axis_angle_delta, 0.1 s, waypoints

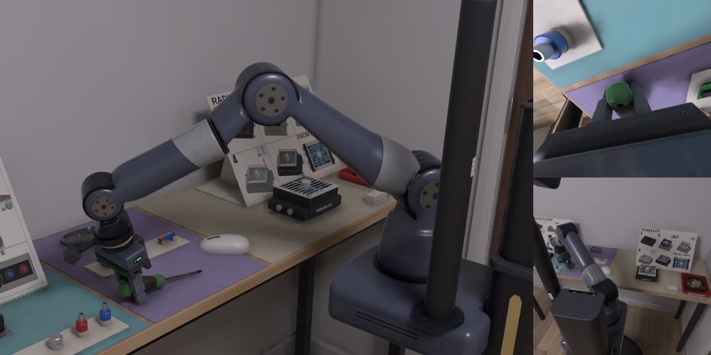R 451 395 14, -3 -26 -96, 99 -12 0, 32. Base. Camera -452 1210 692, 56 -76 -34, -80 -60 3

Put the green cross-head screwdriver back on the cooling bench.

position: 0.0 0.0 0.1; rotation: -0.94 -0.12 0.32 0.7; gripper: 4.4
base: 0.0 0.0 0.0
